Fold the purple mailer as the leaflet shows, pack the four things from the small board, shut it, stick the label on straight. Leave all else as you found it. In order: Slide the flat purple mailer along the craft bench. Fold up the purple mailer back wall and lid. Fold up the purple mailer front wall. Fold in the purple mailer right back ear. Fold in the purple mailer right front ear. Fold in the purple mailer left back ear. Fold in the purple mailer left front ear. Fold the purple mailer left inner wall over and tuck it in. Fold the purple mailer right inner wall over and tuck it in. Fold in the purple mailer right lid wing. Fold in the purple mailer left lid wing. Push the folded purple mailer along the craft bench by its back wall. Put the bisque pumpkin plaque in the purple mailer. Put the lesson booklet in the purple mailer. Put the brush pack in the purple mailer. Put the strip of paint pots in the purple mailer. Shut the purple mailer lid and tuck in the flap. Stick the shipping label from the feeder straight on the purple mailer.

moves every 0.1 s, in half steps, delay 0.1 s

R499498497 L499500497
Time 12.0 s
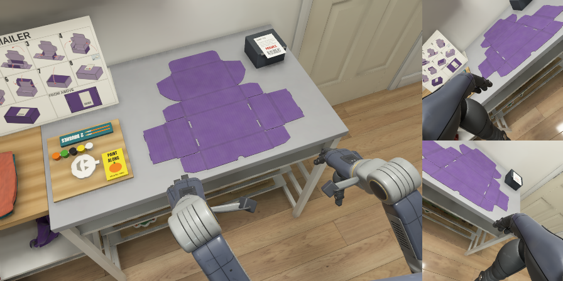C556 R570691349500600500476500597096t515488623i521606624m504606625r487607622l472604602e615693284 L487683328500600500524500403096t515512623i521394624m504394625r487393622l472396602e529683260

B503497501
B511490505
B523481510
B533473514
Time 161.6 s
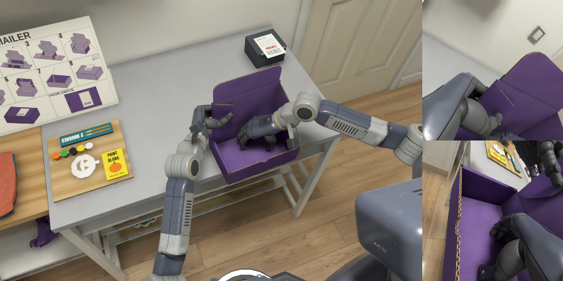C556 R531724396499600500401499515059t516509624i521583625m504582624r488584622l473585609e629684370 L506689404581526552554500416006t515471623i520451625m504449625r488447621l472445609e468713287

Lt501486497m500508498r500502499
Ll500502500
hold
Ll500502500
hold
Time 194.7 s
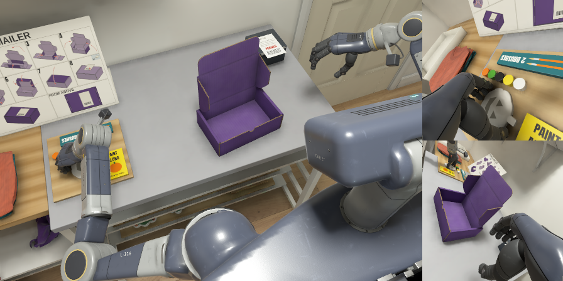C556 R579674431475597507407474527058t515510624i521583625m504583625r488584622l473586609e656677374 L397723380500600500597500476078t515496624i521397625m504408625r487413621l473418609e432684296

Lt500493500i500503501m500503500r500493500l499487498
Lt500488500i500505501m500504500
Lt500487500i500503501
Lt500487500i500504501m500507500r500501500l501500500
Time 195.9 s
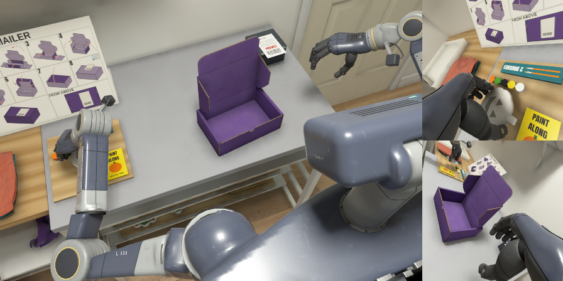C556 R579674430475597507407474528058t515510624i521583625m504583625r488584622l473586609e656677374 L405705380499600500594501466071t515492625i521404627m504407625r487409621l472408608e429678295

L603490499500540500500e501504486
L604490498498540499500e501504496
L604490498499540497500e501504503
L603488499501540498500e502504507
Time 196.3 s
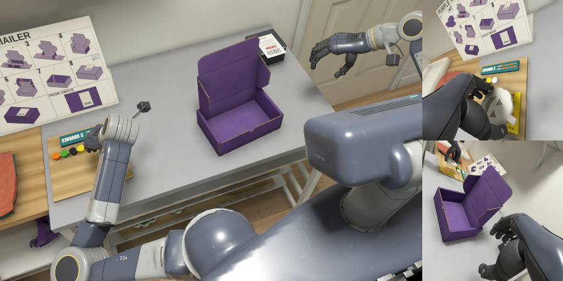C556 R579674430475597507407474527058t515510624i521583625m504583625r488584622l473586609e656677374 L427702380499600500580501440071t515492625i521404627m504407625r487409621l472408608e430679293

L603488499500540500500e501502513
L603488499500540500500e500500522
L603490499499540497500e500498528
L603488499499538497500e501496537
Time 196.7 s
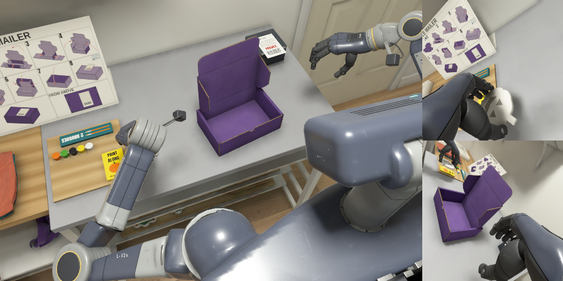C556 R579674431475597507407474527058t515510624i521583625m504583625r488584622l473586609e656677374 L450700380499600500558501419071t515492625i521404627m504407625r487409621l472408608e430679295

L603488499500538500500e502492544
L603490501500540500500e505494549
L601492510501540498500e508494557
L599494521501540498500e511490566
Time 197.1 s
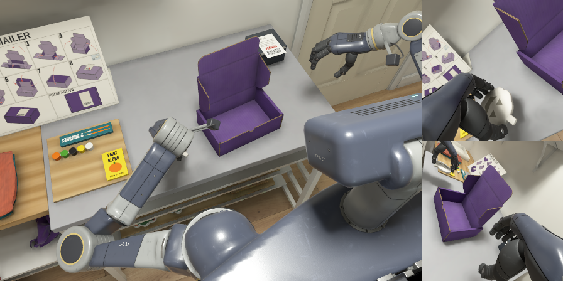C556 R579674431475597507407474528058t515510624i521583625m504583625r488584622l473586609e656677374 L472698381499600500532500405071t515492625i521404627m504407625r487409621l472408608e430678304

L597496531500540500500e516490575
L594498541500540500500e523492578
L591500546500540500500e530492578
L589502548501540498500e536492574
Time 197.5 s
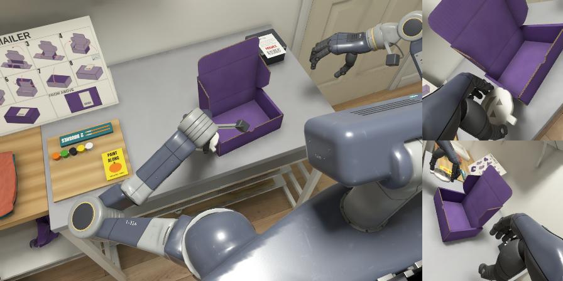C556 R579674431475597507407474528058t515510624i521583625m504583625r488584622l473586609e656677374 L494697388499600500502500400071t515492625i521404627m504407625r487409621l472408608e434676320

L583504556501536498500e539492571
L573506565501532498500e544492569
L558510578501518498500e544494562
L541518587503506499500
